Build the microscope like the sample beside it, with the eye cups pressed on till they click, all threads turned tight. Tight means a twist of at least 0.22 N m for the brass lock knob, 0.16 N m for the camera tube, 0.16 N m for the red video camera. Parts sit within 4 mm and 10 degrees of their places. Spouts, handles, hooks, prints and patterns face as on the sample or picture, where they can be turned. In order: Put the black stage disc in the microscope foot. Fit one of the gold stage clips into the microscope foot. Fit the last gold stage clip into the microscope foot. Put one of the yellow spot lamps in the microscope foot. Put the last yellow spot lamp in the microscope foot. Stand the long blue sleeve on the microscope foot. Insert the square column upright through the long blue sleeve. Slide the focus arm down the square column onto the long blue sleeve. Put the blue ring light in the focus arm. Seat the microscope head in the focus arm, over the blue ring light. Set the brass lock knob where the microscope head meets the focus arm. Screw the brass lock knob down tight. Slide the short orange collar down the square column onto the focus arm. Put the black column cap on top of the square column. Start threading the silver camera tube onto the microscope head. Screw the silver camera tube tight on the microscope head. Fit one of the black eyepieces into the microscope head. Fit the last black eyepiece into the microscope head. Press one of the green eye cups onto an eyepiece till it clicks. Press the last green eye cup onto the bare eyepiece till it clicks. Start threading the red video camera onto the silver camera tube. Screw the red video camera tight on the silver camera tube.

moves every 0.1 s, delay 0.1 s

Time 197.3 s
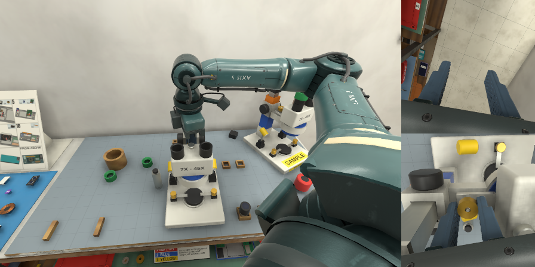C537 R495588341501600503527503404024e569537338 L398590237500600501521500402047e383529163 E458538

R500500500500519501500
R500500500500517500500
R501500500500511500500
R501500500500505500500
hold
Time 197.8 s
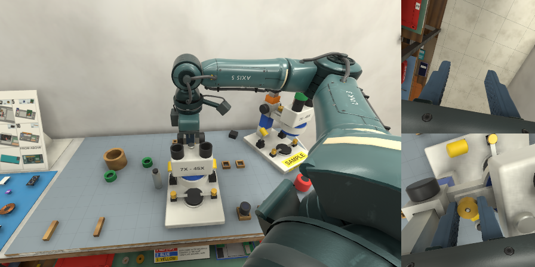C537 R495588341500600503501503400024e569537338 L398590237500600500521500402047e383529163 E458538

R500500500
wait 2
R500500500500501500490
hold
R500500500500502500500
R500500500500505500500
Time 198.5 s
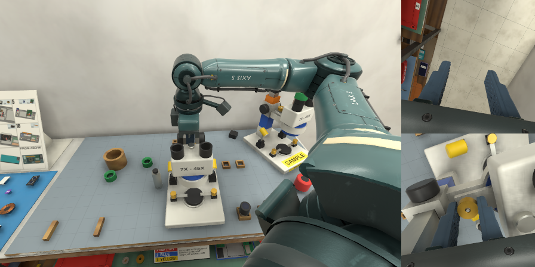C537 R495588341500600503500503400024e569537338 L398590237500600501521500402047e383529163 E458538

R500500500500507500500
R500500500500507500500
R500500500500505500500
hold
hold
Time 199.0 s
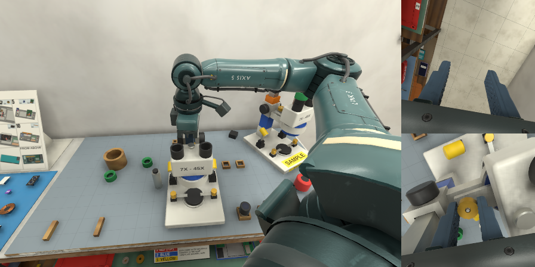C537 R495588341501600503493503400024e569537338 L398590237500600500521500402047e383529163 E458538

hold
R500500500500502500510
R500500500500502500504
hold
hold
hold
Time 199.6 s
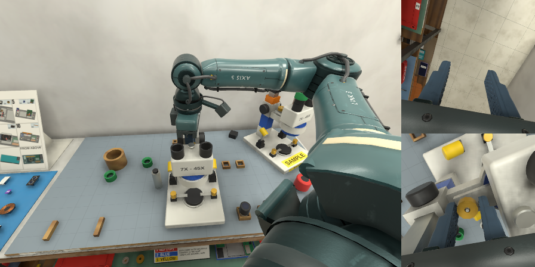C537 R495588341501600503491503400028e569537338 L398590237500600500521500402047e383529163 E458538

hold
R500491500
R500480500
R500471499e500487499
R500465499e499486499
R500463499
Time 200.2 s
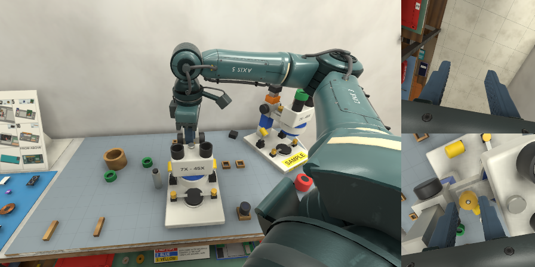C537 R495579341501600503491503400028e568533337 L398590237500600501521501402047e383529163 E458538

R500463500500501500529
R499462503499505501500
R497463507499511501500
R494472515498521501500
R492485522497529501500
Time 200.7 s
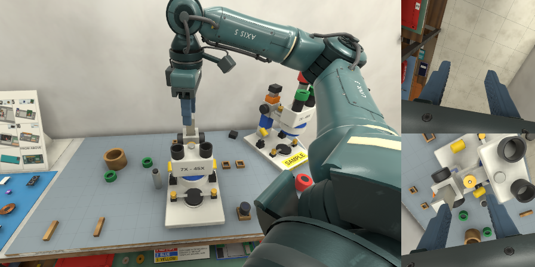C537 R494560343500600502480502402056e564527338 L398590237500600501521500402047e383529163 E458538

R492497526496533501500
R492504526496534501500e492497502
R492509526496535501500e492498502
R491511525496534500500
R491515525496534500500
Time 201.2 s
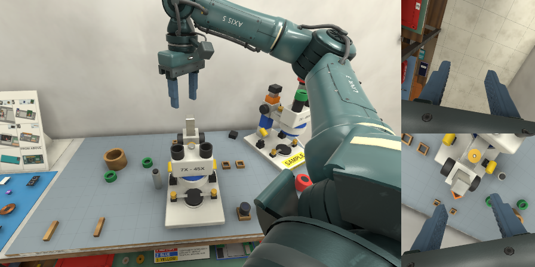C537 R490560356497600495427495432057e559527339 L398590237500600501521501402047e383530163 E458538

R492519525496533499500
R493525524496533499500
R492530524496534499500
R492538523496533498500
R493546521495532498500
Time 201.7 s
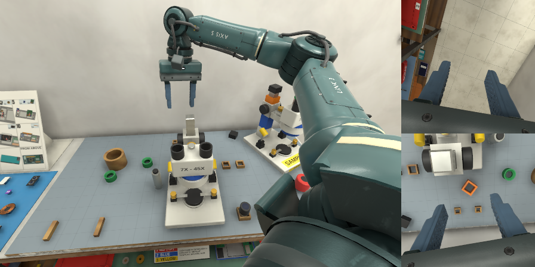C537 R485572369494599489401493488057e553531342 L398590237500600501521501402047e383529163 E458538

R494551517496527498500e489514504
R496553513497523498500
R497554510498518498500
R497554507498514499500
R498550504499510499500
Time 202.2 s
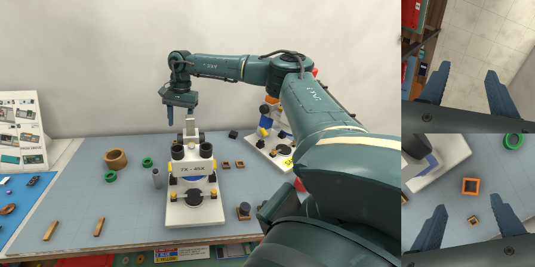C537 R483600377493599485405498532057e548541343 L398590237500600501521501402047e383529163 E458538

R499544502499507499500
R499532501499504500500
R500521500500503500500
R500509500
hold
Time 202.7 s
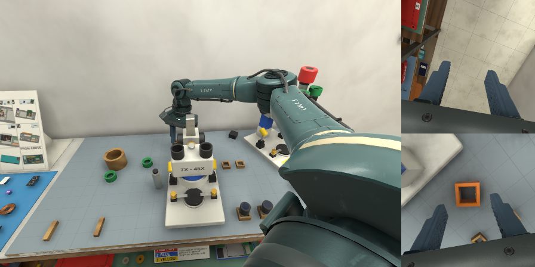C537 R482618377493598484409500542057e545547343 L398590237500600501521500402047e383530163 E458538

hold
hold
R500502500500502500500
R500506499500505500500
R500511497499509500500
R499515497499511500500
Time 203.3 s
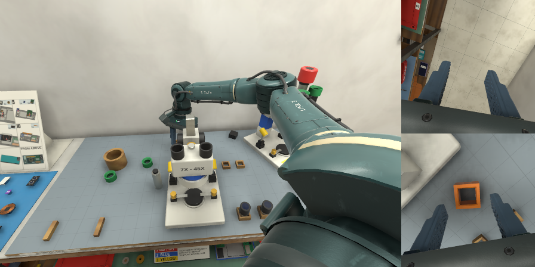C537 R482620377492598485411500546057e546548343 L398590237500600501521500402047e383529163 E458538

R499519496500509500500
R498521496500505500500
R499517497500502500500
R499512498
R499506499
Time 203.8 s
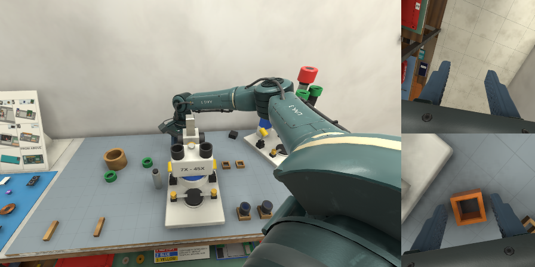C537 R482629376490598485417500556057e545552343 L398590237500600500521500402047e383529163 E458538

hold
hold
R500500500500500500466
hold
hold
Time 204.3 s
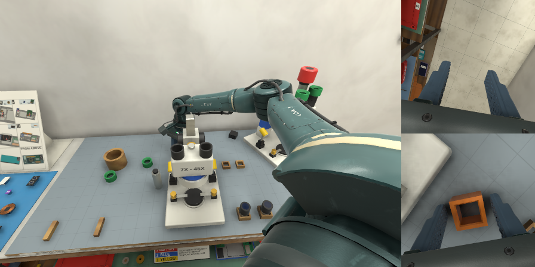C537 R481630375490598485417500556048e545552343 L398590237500600501521500402047e383529163 E458538

hold
hold
hold
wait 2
R500491500
R500481500
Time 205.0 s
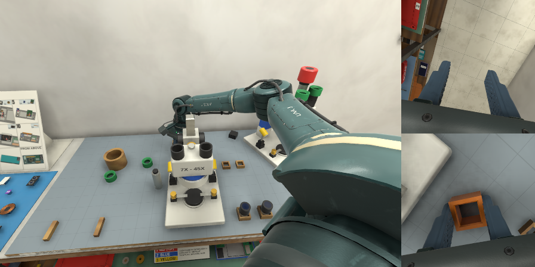C537 R481630375490598485417500556036e545552343 L398590237500600500521500402047e383530163 E458538

R500471501
R500464500500499500500
R500460500500498500500e507480500
R500459499500498500500
R501458499500498500500
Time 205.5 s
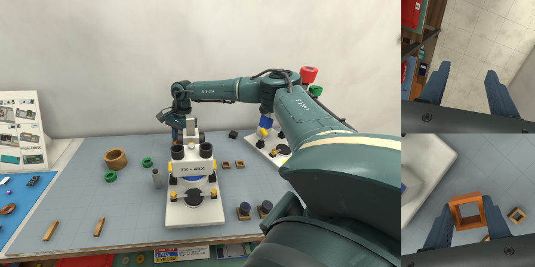C537 R481613375490598486416499554036e548543343 L398590237500600500521500402047e383529163 E458538

R501457499500497500500
R501457498500496500500
R501457496500496500500
R501456495500496500500
R502456494500495499500
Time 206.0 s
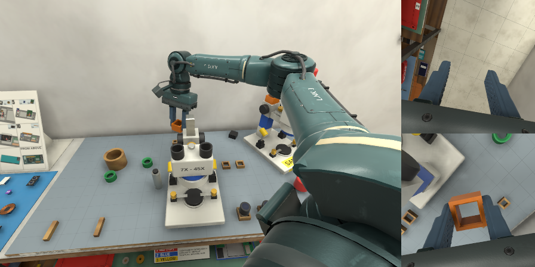C537 R482590374491598485413499549036e551535342 L398590237500600500521500402047e383529163 E458538

R503455492500493499500
R503455489500491500500
R505457485500487500500
R506460481500485500500
R507469478500483500500e506486496
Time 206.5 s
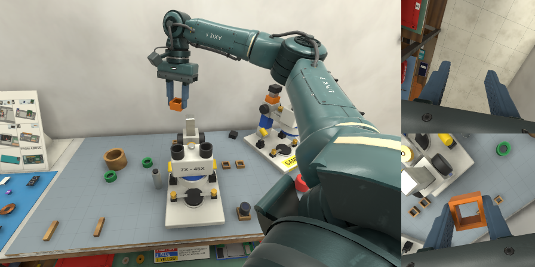C537 R484566368494599485406499533036e552527341 L398590237500600500521500402047e383529163 E458538

R508479477500482499500
R509487476500482499500
R508491476500483500500
R507499479500485500500
R506507482499487500500
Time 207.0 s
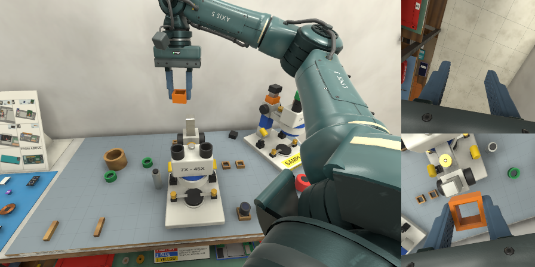C537 R488557356499599484400500502036e556525340 L398590237500600501521500402047e383530163 E458538

R503513489499491500500
R501513495
R500508499
R500503500
hold
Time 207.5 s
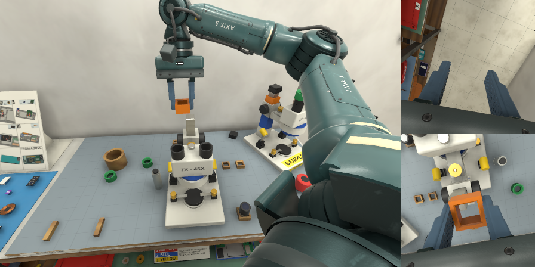C537 R490562351501599484400500491036e558527340 L398590237500600500521500402047e383530163 E458538

hold
R508502501
R515505501500500499500
R513509501
R507513501500501499500
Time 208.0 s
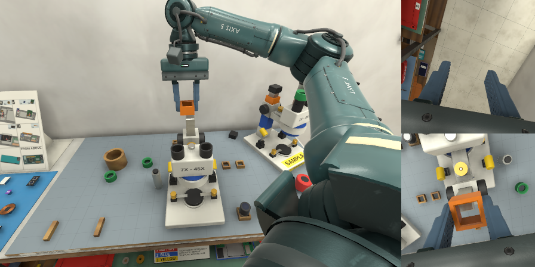C537 R494564352502599484400500492036e561528339 L398590237500600501521500402047e383530163 E458538

R503513501
R501510501
R500510500
R500513500
R500516500
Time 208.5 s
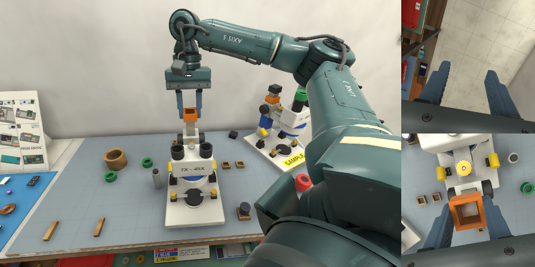C537 R495571352502599484400501493036e563531339 L398590237500600501521500402047e383530163 E458538

R500516500
R500515500
R500514501
R500514501
R501514500
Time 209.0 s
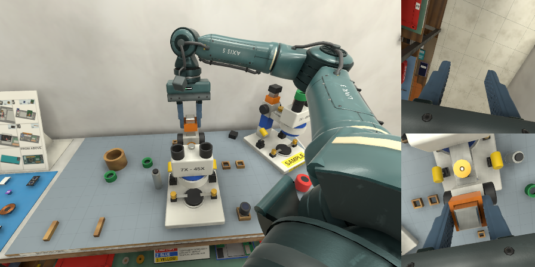C537 R494579352502599484400501493036e564534339 L398590237500600501521500402047e383530163 E458538

R501512500
R501509500
R500505500
hold
hold
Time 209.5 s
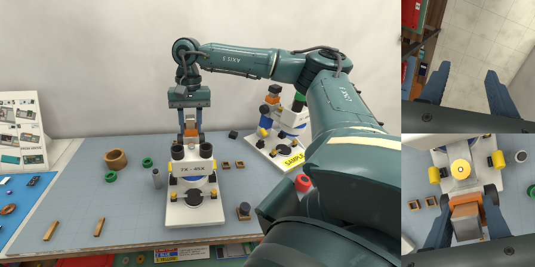C537 R494582352501599484400500493036e564535339 L398590237500600501521500402047e383529163 E458538

R500500500500500500500
hold
hold
hold
R500500500500500500510
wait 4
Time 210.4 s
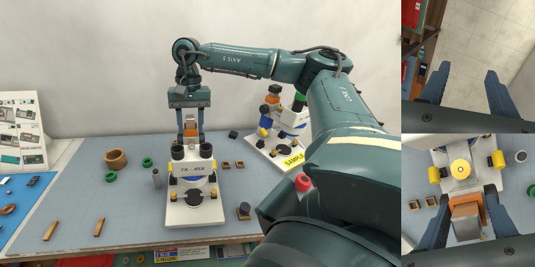C537 R494582352501599484400500493046e565535339 L398590237500600501521500402047e383530163 E458538

hold
R500492501
R500483502
R500473503500499500500
R501467505500497500507
R506466511501490501500
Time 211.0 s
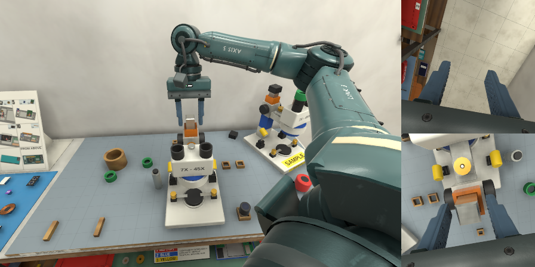C537 R495572354502599484400500491050e563532339 L398590237500600501521500402047e383530163 E458538

R511471517501483502500
R517485523502475502500
R520498526503469503500
R522507527503467503500
R522509527503467503500
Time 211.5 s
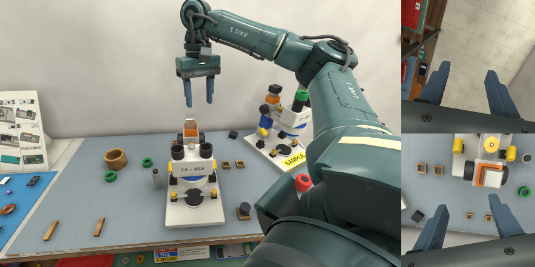C537 R503566365503599489415497447053e565532338 L398590237500600501521500402047e383530163 E458538

R522510527503466502500
R522509527504466501500e509502497
R522509527503467501500e508501497
R522509527503467501500
R522509527503466500500
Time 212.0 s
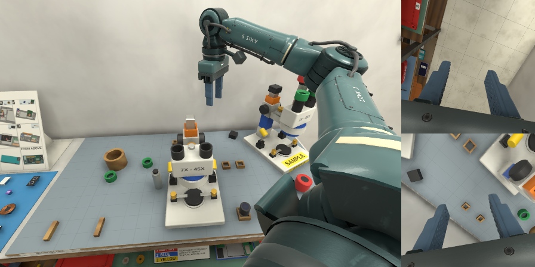C537 R515571380504600497461498408053e570534337 L398590237500600501521501402047e383530163 E458538

R522509527503466500500
R522509527502466499500
R521511526502466498500
R521514526503466498500
R521517526503466498500
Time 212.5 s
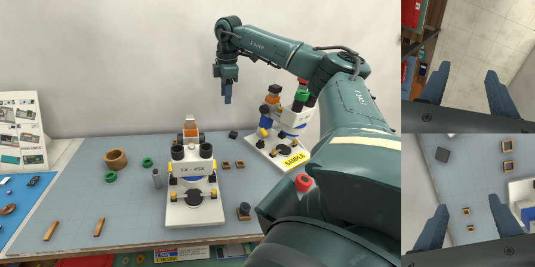C537 R527576394506600504521503402053e572536336 L398590237500600501521500402047e383530163 E458538

R521522525502466497500
R520528523502466496500
R517537521502468496500
R516543519502469496500
R512549515502472496500e500509500
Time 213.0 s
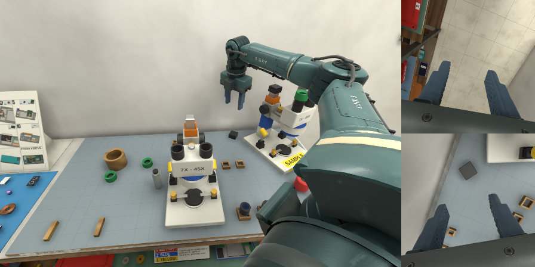C537 R537593406507599511573502432053e573541336 L398590237500600501521501402047e383530163 E458538

R509551511501476497500
R505547507501482498500
R503541504501487498500
R502530501501492499500
R501520500500495499500
